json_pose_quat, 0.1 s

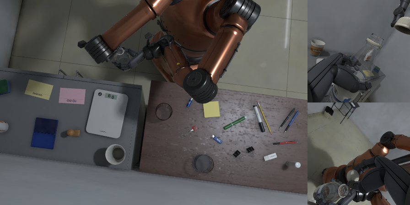R 444 -34 1166, 0 1 -100, -86 -52 0, 23, tips 13 19 104, 21 56 106, 5 54 105, -8 36 47. L 467 -24 1034, 53 -83 -21, -84 -54 0, 46, tips 12 -11 104, 17 -73 107, 4 -65 105, -11 -69 102. Camera 577 363 2216, -9 -11 -99, -79 61 0
{"right": {"position": [0.444, -0.034, 1.166], "rotation": [0.003, -0.871, 0.492, 0.005], "gripper": 0.023, "thumb": [0.013, 0.019, 0.104], "index": [0.021, 0.056, 0.106], "middle": [0.005, 0.054, 0.105], "ring": [-0.008, 0.036, 0.047]}, "left": {"position": [0.467, -0.024, 1.034], "rotation": [0.302, 0.680, -0.375, 0.553], "gripper": 0.046, "thumb": [0.012, -0.011, 0.104], "index": [0.017, -0.073, 0.107], "middle": [0.004, -0.065, 0.105], "ring": [-0.011, -0.069, 0.102]}}

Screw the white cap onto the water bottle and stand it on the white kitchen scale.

{"right": {"position": [0.447, -0.041, 1.137], "rotation": [0.003, -0.892, 0.452, 0.004], "gripper": 0.008, "thumb": [0.015, 0.045, 0.096], "index": [0.018, 0.041, 0.101], "middle": [0.004, 0.043, 0.100]}, "left": {"position": [0.461, -0.043, 1.013], "rotation": [0.315, 0.671, -0.391, 0.545], "gripper": 0.031, "thumb": [0.013, -0.028, 0.103], "index": [0.017, -0.069, 0.108], "middle": [0.004, -0.052, 0.101], "ring": [-0.010, -0.066, 0.101]}}
